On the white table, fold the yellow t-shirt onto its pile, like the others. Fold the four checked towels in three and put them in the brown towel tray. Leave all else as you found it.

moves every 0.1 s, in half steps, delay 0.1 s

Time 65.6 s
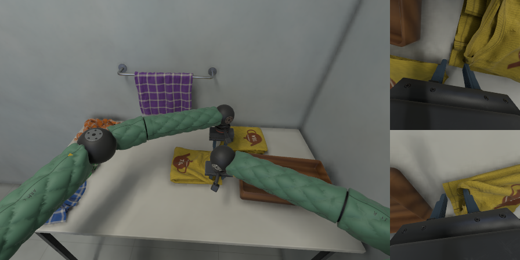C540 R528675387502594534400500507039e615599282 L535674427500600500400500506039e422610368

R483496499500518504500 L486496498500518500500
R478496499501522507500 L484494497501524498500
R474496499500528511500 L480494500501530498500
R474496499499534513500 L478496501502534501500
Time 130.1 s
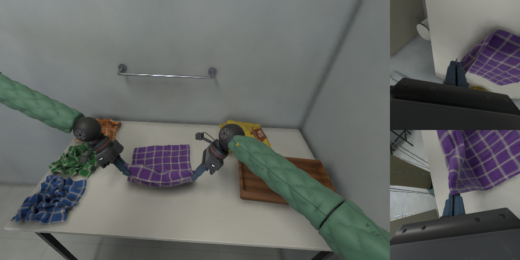C540 R503653367442580482511530595002e587592263 L442652371557578474501531595002e297557402

R514554445495494498500 L514552445497504503500e541556521
R513554447495494498500e498516490 L512554444494504504500e544554520
R514550449494496495500e500512485 L512550448495504502500e548542519
R512548453495496496500e499516487 L510550454497504503500
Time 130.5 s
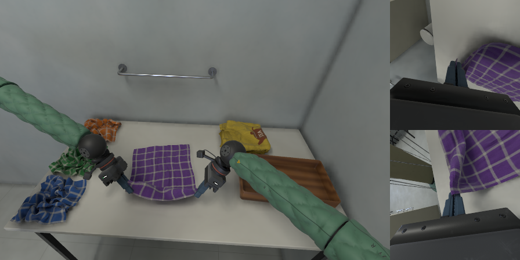C540 R506664356445580476507534594002e588595257 L445664360554579470503534594002e305566406

R508540462496496498500 L507540464497504503500
R506530472496498498500 L504530471
R503522479497498497500 L503522477497502501500
R501510487 L500510485
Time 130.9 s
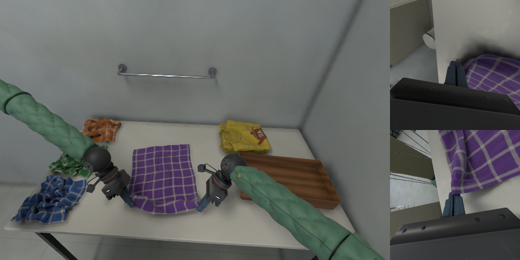C540 R508674348447580472506537593002e589597253 L446673352552579466505537593002e312573408

hold
hold
L499498497
hold
hold
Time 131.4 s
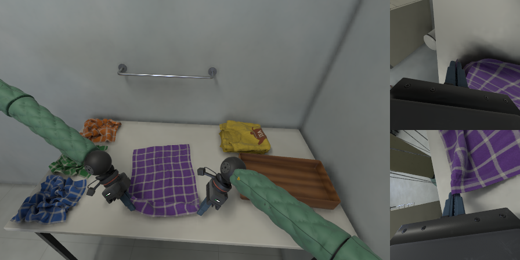C540 R508675347448581471506537593002e589597252 L447675350551579465505537593002e313574408

R499498502 L498500499
hold
hold
R498498499
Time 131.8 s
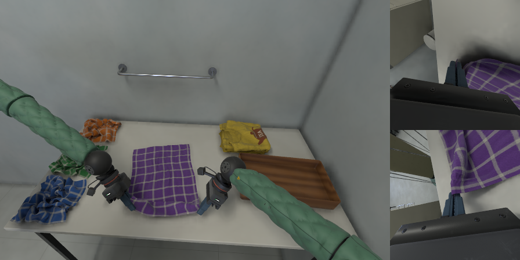C540 R508675347448581471506537593002e589598253 L447675351551579465505537593002e313574408

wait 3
R500504500 L499506493
R502510501499500502510 L496512489500500500510
R505508498 L491510485
R511502494500500500529 L488502482500500500529
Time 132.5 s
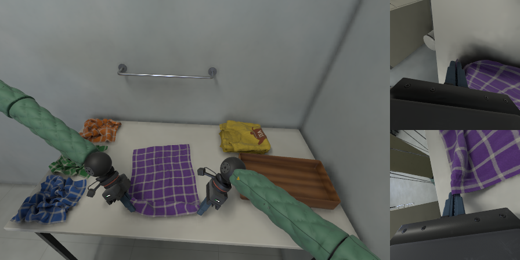C540 R508677347448580471505537593002e588598253 L446677350551579465505537593002e313576408

R516492488502498496500 L481492483502500501500
R520484485503498493503 L474486484503498503509
R518476495507494484500 L470478493508496508500
R514472508511490474503 L470472500510496511504e492474499
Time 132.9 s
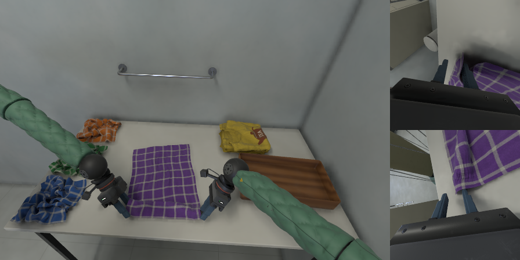C540 R512676346450582471506536593034e589597250 L443676347550580466504537593034e310577407

R511470520513488471500 L468470508512496512500
R510468526513488471503 L467470509512496512500
R507472529513488471500 L474474510512498512500
R503480528515488472500e490476546 L483482510513498515500
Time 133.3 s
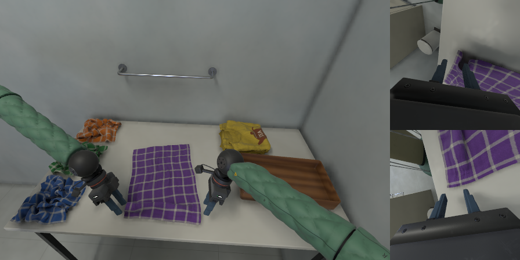C540 R515670349470592476504527596040e590591254 L436670348545586475499529596038e305572405

R498488530515488472500e489478550 L492490512513496515500
R494496528513488471500 L499496513512496512503
R486500531513488471500 L502500516512496512500
R480500535516488470500 L503500519514496513500
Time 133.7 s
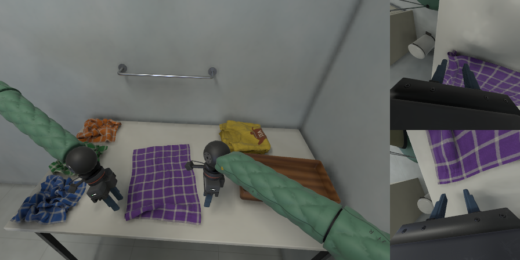C540 R515668356492598483500517599040e588586263 L434668351537592484494519598038e308568407

R475502537515488472500 L503502523512496512500
R472504538513488471500 L504504526512496512500
R469506541512490473500 L505506524512496512500e544488513
R469506539512490477500 L505506522510496511500e542488514
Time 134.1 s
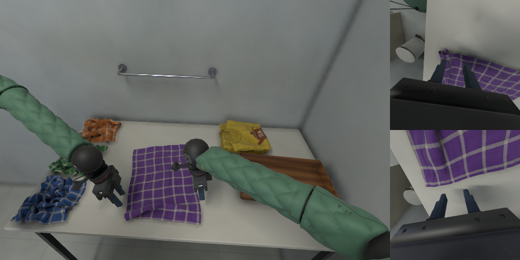C540 R510669364515599493494508600040e583584276 L435669357529596494490509599041e314566409

R475506532511492481500 L504506520509496509500e535494511
R478506525508492482500 L505506518508498508500
R483504519506494487500 L504504511506498505500
R487502514506496492500 L503502508
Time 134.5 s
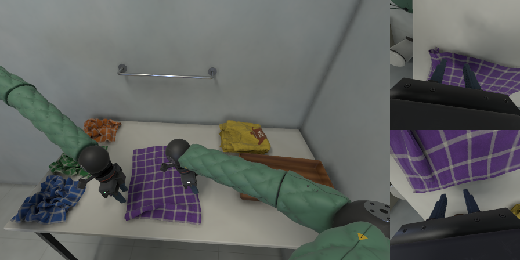C540 R505671372530595502489502599040e577584289 L436671362522598501487502599041e321564411

R495500506 L503500503502500501500
hold
hold
hold
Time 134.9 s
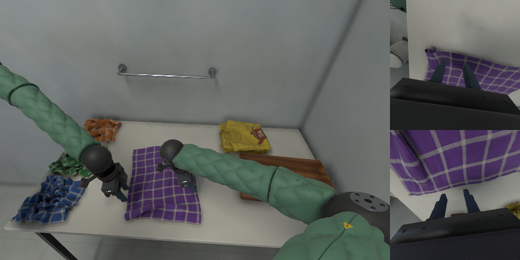C540 R503672374533594504487500599040e575584292 L436672363521598503487500599041e323564411

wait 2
R500498496
hold
R502498496
hold
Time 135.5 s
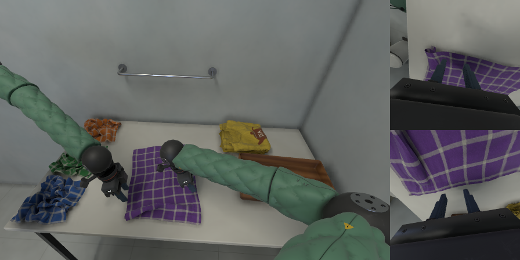C540 R503672374533594504487500599040e575584292 L436672363521598503487500599041e322564411

hold
R501504498 L502506496
R501512498 L502514495
R502520496 L504522495
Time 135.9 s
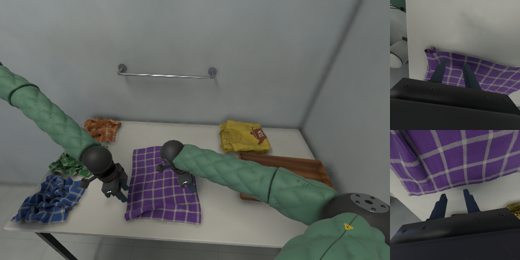C540 R503673374533594504487500599040e575584292 L436673363521598503487500599041e323565411

R502524496 L506526496
R501526498501500498500 L507526494501500503500
R501526498 L507524494
R501522498 L505522494
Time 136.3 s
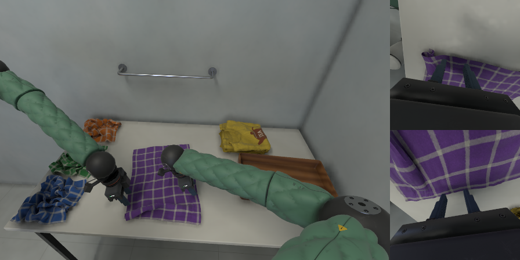C540 R503678374534594504487500599040e574587292 L438679362520598503487499599041e326569412

R500516496 L504518495e516512503
R499506497 L502508496e512502503
hold
R501498498
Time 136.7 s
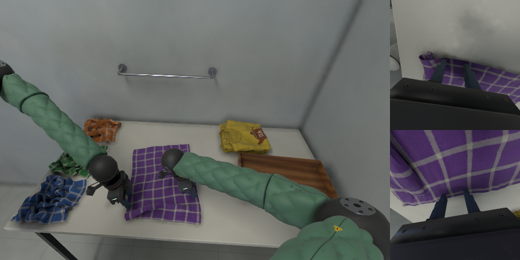C540 R503682374534594505487500599040e574589292 L438682362520598503487499599041e328571412

hold
L501498498
R499500497 L501500498
R499502497 L501502498
R501502498 L499504497
R501502498 L499504497
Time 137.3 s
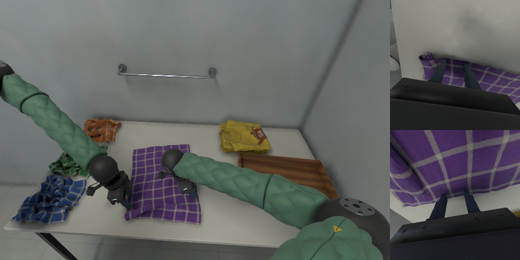C540 R503682374534594505487500599040e574590292 L438683362520598503487499599041e328571412

R501502498 L499502497
R499502497 L502502496
R499502497 L502504496
L499504497
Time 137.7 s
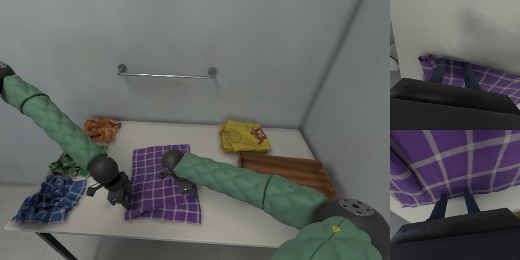C540 R503683374534594505487500599040e574590292 L438683362520598503487499599040e328572412

R501504498
hold
hold
R502502496500500500497 L499504497500500500496
hold
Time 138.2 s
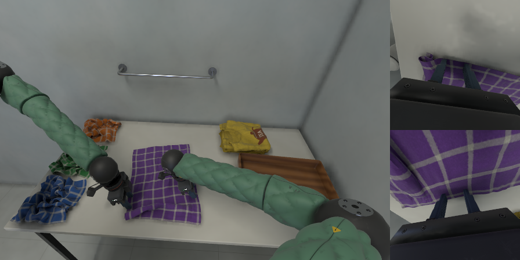C540 R503683374534594505487500599040e574590292 L438683362520598503487500599040e328572412

hold
hold
R501502498500500500497 L501502498
hold
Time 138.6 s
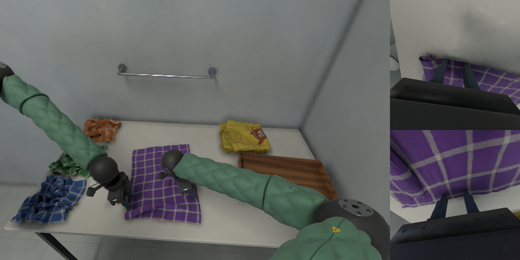C540 R503683374534594505487500599037e574590292 L438683362520598503487500599037e328572412

R501500498500500500497 L499502497500500500495
hold
R500502496
L499504497
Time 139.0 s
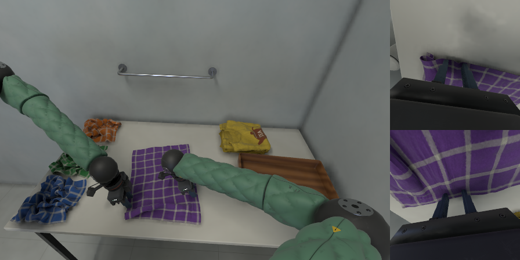C540 R503683374534594505487500599032e574590292 L438683362520598503487500599032e328572412

hold
hold
R501502498 L501502498
hold
hold
L499504497
hold
hold
L499502497
hold
hold
L499504497
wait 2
L501502498
hold
L499504497
hold
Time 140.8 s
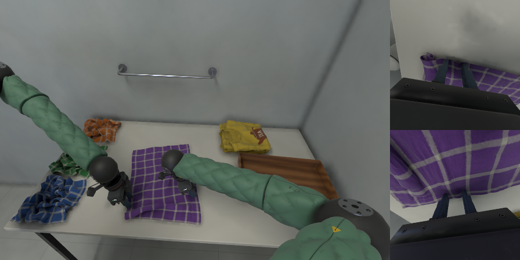C540 R503683374535594505487500599032e574590292 L438683362520598503487500599032e328573412

hold
L499502497
hold
hold
L499504497
hold
hold
L501502498
hold
hold
L499504497
hold
hold
L499502497
hold
hold
L501504498
hold
hold
L499502497
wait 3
L501504498
hold
hold
L499502497
hold
R501502498500500500494 L501502498502500501494
L501504498
hold
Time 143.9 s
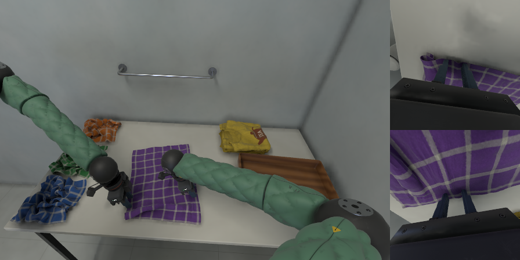C540 R503683374535594505487500599032e574590292 L438683362520598503487500599032e328573412

hold
R500502496499500502495 L498502499500500500495
hold
R502502496500500500500 L499502497500500500497
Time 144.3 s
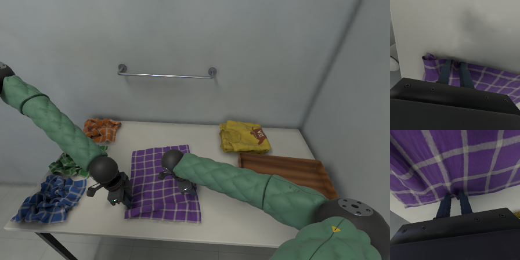C540 R503683374534594504487500599021e574590292 L438683362520598503487500599021e328573412

hold
R499502497500500500495 L501504498500498500497
hold
R502502496500500500497 L499502497500500500497
